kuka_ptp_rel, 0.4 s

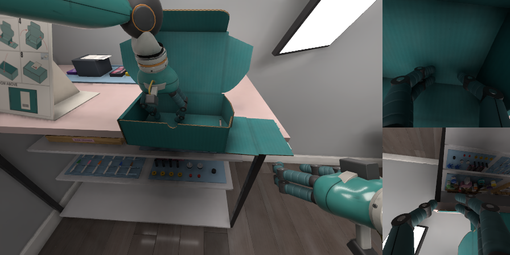R joints 30 60 -71 134 -16 -76 -5, 375 -211 795, 79 1 -62, -8 99 -9, 33, tips 0 -26 145, 12 25 146, -12 25 147. L joints 79 36 -78 83 67 -69 -27, 541 68 822, 24 -6 -97, 7 100 -4, 42, tips 0 30 146, 12 -29 146, -12 -29 147. Torso joints 481. Base. Head 0 38. Camera 192 0 1048, 79 0 -61, 0 -100 0

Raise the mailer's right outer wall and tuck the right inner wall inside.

R: PTP_REL {A1 1.29, A2 -2.08, A3 -0.04, A4 -7.97, A5 -2.78, A6 5.09, A7 0.06}
L: PTP_REL {A1 0.03, A2 0.07, A3 0.02, A4 0.11, A5 0.00, A6 -0.04, A7 0.04}
L: GRIP(57.6)
